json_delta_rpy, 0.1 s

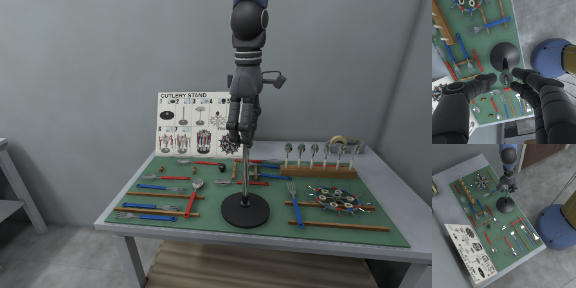R 610 -308 262, 0 0 -100, -95 32 0, 27, tips 0 -25 177, 15 24 178, -15 24 178. Base. Camera 76 -320 504, 88 16 -44, 15 -99 -5

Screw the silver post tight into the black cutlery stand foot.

{"arm": {"position": {"x": 0.1, "y": 0.5, "z": 0.2}, "rotation": {"roll": 0.0, "pitch": 0.1, "yaw": 10.5}}}
